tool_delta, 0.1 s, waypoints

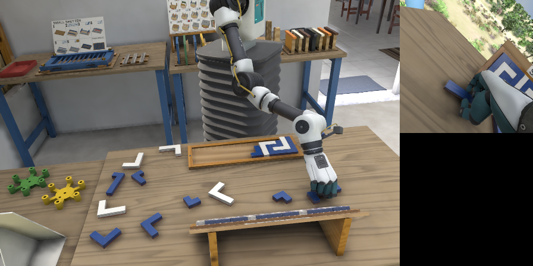R 335 710 746, 0 100 0, 24 1 -97, 8, tips 17 29 106, 18 62 108, 6 43 71, -10 41 63, -21 39 57. Base. Camera 1536, -4 52 85, 100 8 0

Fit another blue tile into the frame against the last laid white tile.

R498486471500500499492t501511495i502487494m500500497r500500497l500500497 B500500500
